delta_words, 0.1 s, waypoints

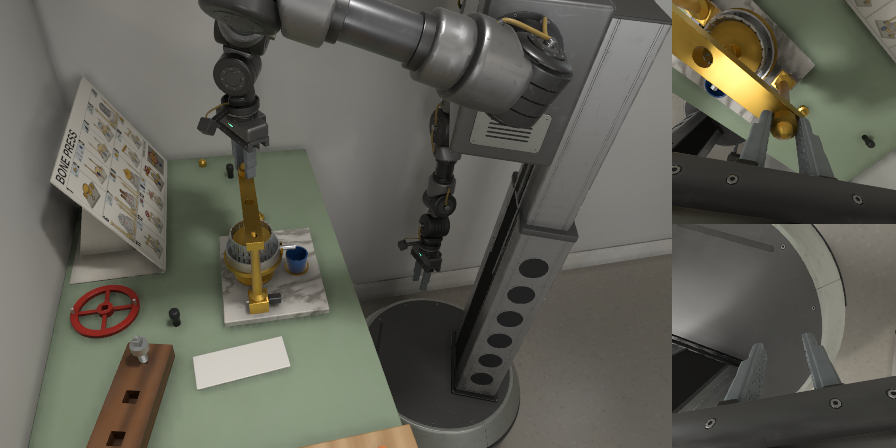R 337 1174 1065, -7 97 -23, -31 19 93, 40. L -150 588 822, 0 100 0, -66 0 76, 26. Base. Camera 1572, 4 66 75, 100 -6 0

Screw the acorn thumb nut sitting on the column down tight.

R up 1 L right 0 tipaway 0 open 10 B500500500
